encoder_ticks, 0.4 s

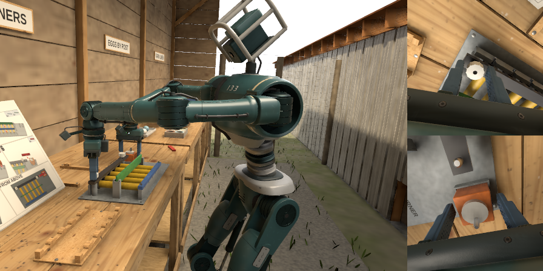R joints 92 65 -107 105 -93 75 -27, 429 -330 45, -1 0 -100, 92 -38 -1, 68. L joints 88 3 -95 53 -89 84 45, 569 11 81, 0 0 -100, -8 -100 0, 36. Torso joints 417. Base. Camera 529 1003 421, -31 -93 -20, -95 30 6
3093,2791,832,3247,990,2906,1738,68,3045,2084,966,2651,1037,3007,2565,36,417,0,0,2048

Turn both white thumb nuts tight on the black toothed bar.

3156,2761,887,3255,1048,3004,1750,68,3045,2084,966,2650,1037,3007,2564,36,417,0,0,2048
